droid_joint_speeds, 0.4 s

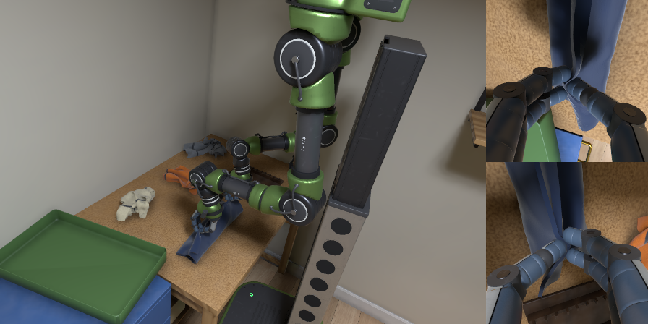R joints -39 -14 100 16 -101 48, 308 -41 114, 31 -4 -95, 94 -13 31, 0, tips 0 -9 146, 12 5 147, -12 6 147. L joints -12 -18 101 2 -106 4, 333 168 102, 29 -5 -96, -95 13 -30, 0, tips 0 8 146, 12 -5 147, -12 -6 147. Torso joints 838. Base. Camera -36 956 939, 25 -81 -52, -92 -37 13

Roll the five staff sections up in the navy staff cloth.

[0.18, 0.16, -0.24, 0.04, -0.06, -0.19, 1.00, 0.000, 0.000, 0.000, 0.000, 0.000, 0.000, 0.000, 0.000, 0.000, 0.01, 0.18, -0.21, 0.00, -0.06, -0.02, 1.00, 0.000, 0.000, 0.000, 0.000, 0.000, 0.000, 0.000, 0.000, 0.000, 0.000, 0.000, 0.000, 0.000]
